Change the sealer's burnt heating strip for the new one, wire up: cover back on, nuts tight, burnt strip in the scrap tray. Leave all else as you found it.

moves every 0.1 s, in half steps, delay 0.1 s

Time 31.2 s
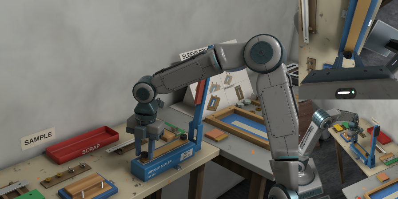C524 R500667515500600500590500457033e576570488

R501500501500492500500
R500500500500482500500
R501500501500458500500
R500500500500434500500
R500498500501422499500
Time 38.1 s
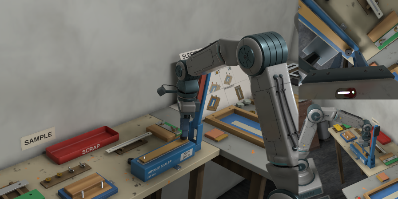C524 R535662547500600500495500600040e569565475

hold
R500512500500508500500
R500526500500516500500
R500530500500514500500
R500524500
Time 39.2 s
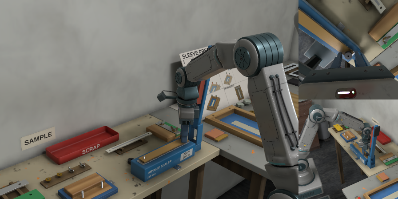C524 R535668547500600500503500600038e567567476

hold
hold
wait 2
R500500500500464500500
R500500500500426500500
R500500500500412500500
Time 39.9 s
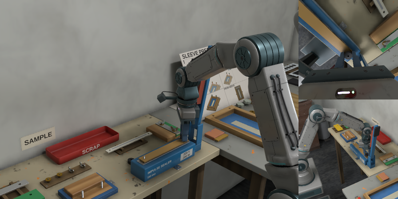C524 R535668547500600500485500599024e568567477

R500500500500412500500
R500500500501412499500
R500500500501414499500e520500511
R500500500501414499500
R500500500500418500500
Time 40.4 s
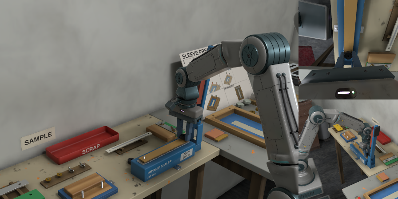C524 R535668547500600500413500550024e573566479

R500500500499448499500
hold
hold
R500500500500500500500
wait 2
R500500500500506500510
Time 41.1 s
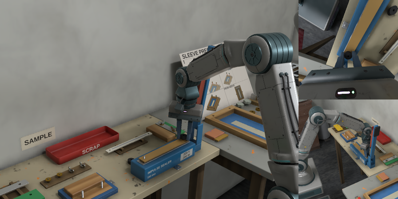C524 R535668547500600500404500528024e574567480

R500500500501518499509
R500500500506548494500
R500500500511576491500
R500498500517588491500
R501498501520590494500
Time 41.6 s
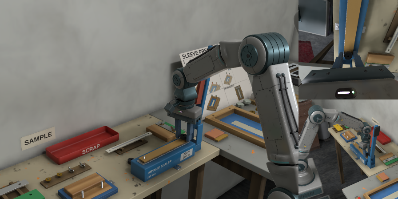C524 R535668547505600505424501565033e571566478

R500500500514590500500
R500500500510590507500
R500500500509590508500
R501500499509590508500
R500502500510590510500
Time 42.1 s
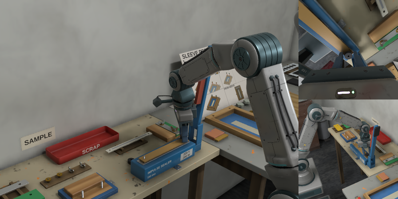C524 R535668547510599509498491600033e565566474

R500500500510590510500
R500500500509590508500
R500500500509584508500
R500500500506552506500
R500498500501518501500
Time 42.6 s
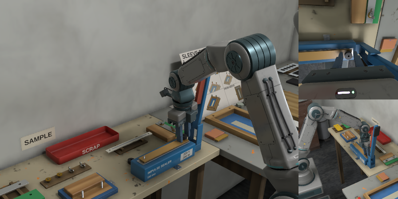C524 R536668547510599510571486569033e561567471

hold
R500500500500500500500
R500500500500498500467
R500500500499488499500
R500500500497472497500
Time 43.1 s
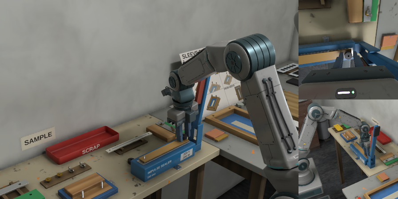C524 R536668548510599509570486570024e561567471

R500500500494440494500
R500500500493408490500
R500500500490392487500
R500500500490390487500e523498514
R500500500490390487500
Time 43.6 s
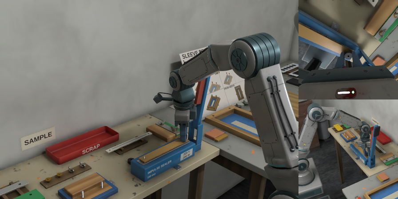C524 R536668548510599509507490599023e564566473

R500500500491390489500
R500500500489390489500
R500500500489390489500
R500500500489390489500
R500500500487390487500
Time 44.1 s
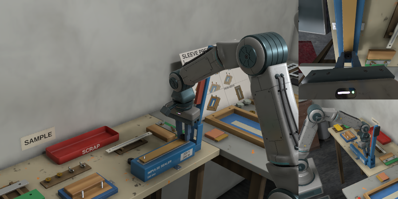C524 R535668547509599510418502557022e569566476

R500500500487390484500
R500500500489390483500
R501500501489390483500
R501500501489390483500
R500500500490390484500
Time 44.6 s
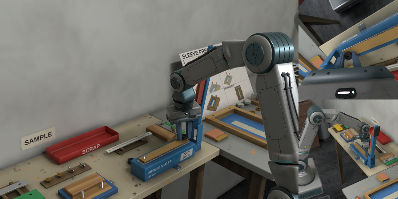C524 R535668547509599509415512449023e574566479

R500500500490390484500e518504515
R500500500490390484500
R500500500490390487500
R500500500490390487500
R500500500491398489500
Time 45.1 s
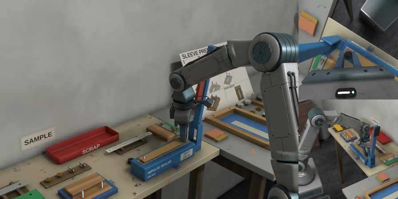C524 R536668547509599509491510401023e579567482

R500500500494436492500
hold
R500500500500496500500
hold
hold
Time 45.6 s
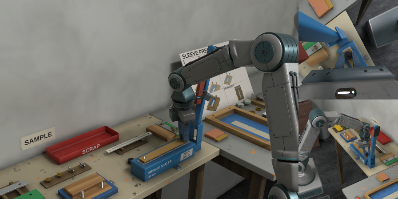C524 R535668547510599509530505405023e580567484

R500500500503514503510
R500500500506534503500
R500500500509566506500
R500500500510594510500
R500500500513608513500
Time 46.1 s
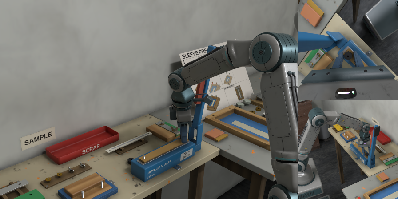C524 R535668547511599509494510401033e579567483

R500498500513610513500
R500500500511610511500
R500500500511610511500
R500500500511610511500
R500500500510610513500
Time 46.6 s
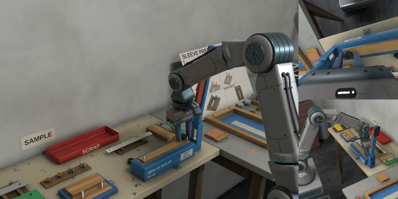C524 R535668547510599510412514455033e574566479

R500500500510610513500
R500500500511610511500
R500500500511610511500
R500500500511610511500e490500493
R500500500511608511500
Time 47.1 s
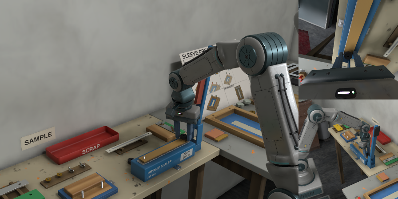C524 R536668548510599510416503554033e569566476

R500500500511608511500
R499500499511610511500
R500500500511610511500
R500500500511610511500
R500500500510610513500
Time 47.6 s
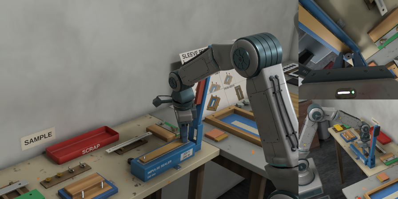C524 R536668548510599510503490599033e565566474

R500500500510610513500
R500500500510602510500
R500500500509564506500
R500500500503524503500
hold
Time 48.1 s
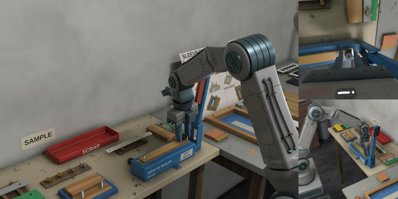C524 R535668547510599510574486566033e561567471

hold
R500498500499484499467
R500498500497466494500
R499500499493434493500
R500500500490406490500
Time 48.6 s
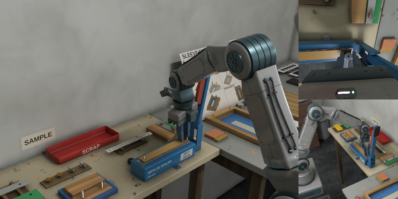C524 R536668548510599509561487578025e561567471

R500500500491392489500
R500500500491390489500
R500500500489390489500
R500500500487390487500
R500500500489390489500e523498514
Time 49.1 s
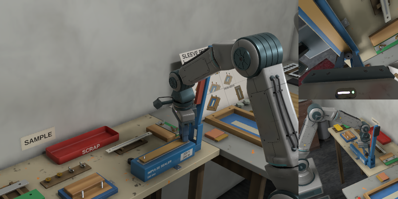C524 R536668548510599509466495594024e566566474

R500498500489390489500
R500498500489390489500
R500498500487390487500
R499500499489390486500
R499500499487390484500
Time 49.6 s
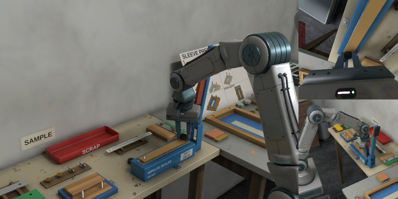C524 R535668548509599510402507519024e571566476

R500500500487390484500
R500498500489390483500
R500498500490390484500
R500500500490390484500
R500500500491390486500e518504513
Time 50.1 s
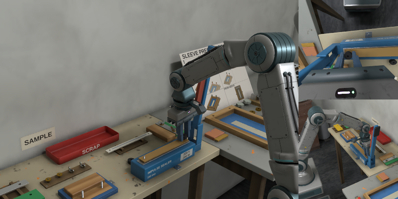C524 R535668547509599509434512426025e575566480

R500500500491390486500
R500500500490390487500
R500500500491398489500
R499500499494436494500
R499500499497476497500
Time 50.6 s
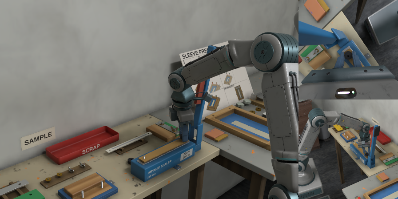C524 R535668547510599510525507403024e580567483

hold
hold
R500500500501512501510
R500500500504530504509
R500500500507564507500
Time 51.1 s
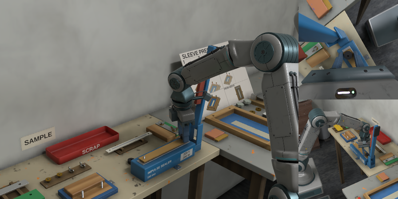C524 R535668547511599510524507403034e580567483

R500498500509594511500
R500498500511608511500
R500500500511610511500
R500500500511610511500
R500500500511610511500
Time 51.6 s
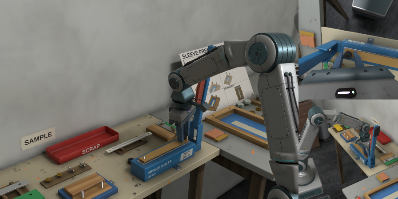C524 R535668547510599510439514422033e576566480

R500500500511608511500
R500500500511608511500
R500500500510610513500
R500500500511610511500
R500500500511610511500e490498493
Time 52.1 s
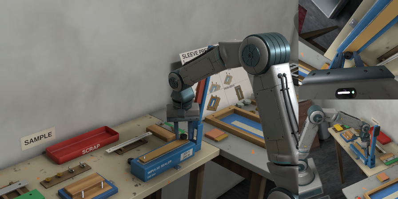C524 R535668547510599509401509514033e571566477

R500500500511610511500
R503500500511610511500
R500500500511610511500
R499500499511610511500
R500500500511610511500
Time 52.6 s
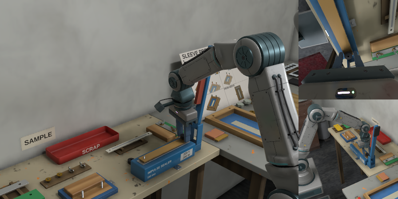C524 R535667548511599509461495592033e567566475

R500500500511610511500
R500500500511610511500
R500500500511610511500
R500500500511602511500
R500500500507564507500
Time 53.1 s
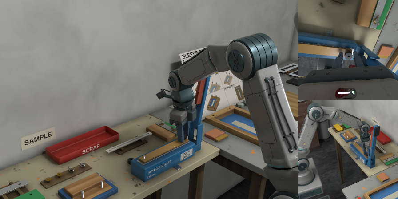C524 R535668548510599509559486580033e562567472

hold
hold
hold
R500498500499488499467
R500500500497470497500
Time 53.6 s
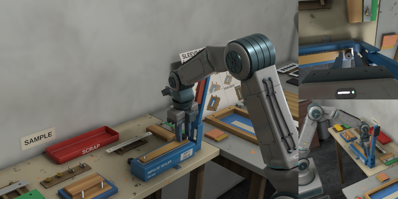C524 R535668547510599509572486568033e561567471

R500500497494438494500
R501500499490408490500
R501500499489392489500
R500500500489388489500
R500500500490390487500
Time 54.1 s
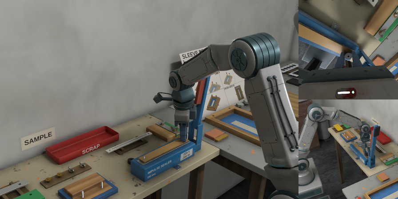C524 R535668548510599509507490599023e564566473

R500500500490390487500e524498513
R500498500490390490500
R500498500487390490500
R500498500487390487500
R500500500489390486500
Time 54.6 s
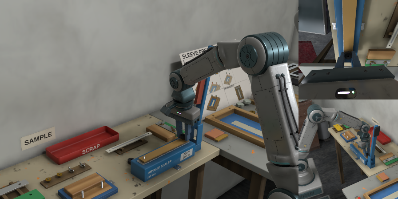C524 R535667547509599510412503548022e571566476

R500500500489390486500
R500498500487390484500
R500498500489390483500
R500498500489390483500
R500498500490390484500
